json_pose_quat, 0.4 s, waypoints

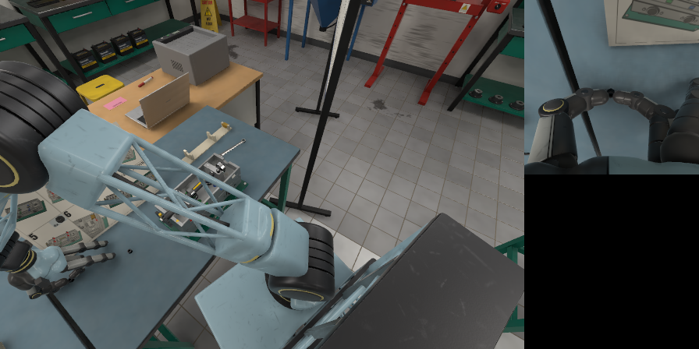R 507 542 10, -1 1 -100, 14 -99 -1, 6, tips 0 -17 158, 30 125 157, 0 12 160, -30 124 157. Base. Camera -1 158 780, 48 -37 -79, -61 -79 0
{"arm": {"position": [0.507, 0.542, 0.010], "rotation": [0.004, -0.998, -0.070, 0.003], "gripper": 0.006, "thumb": [0.000, -0.017, 0.158], "index": [0.030, 0.125, 0.157], "middle": [0.000, 0.012, 0.160], "ring": [-0.030, 0.124, 0.157]}, "base": [0.000, 0.000, 0.000]}

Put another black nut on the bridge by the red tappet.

{"arm": {"position": [0.506, 0.541, 0.016], "gripper": 0.000, "thumb": [0.000, -0.014, 0.156], "index": [0.030, 0.118, 0.163], "middle": [0.000, 0.008, 0.157], "ring": [-0.030, 0.117, 0.163]}}
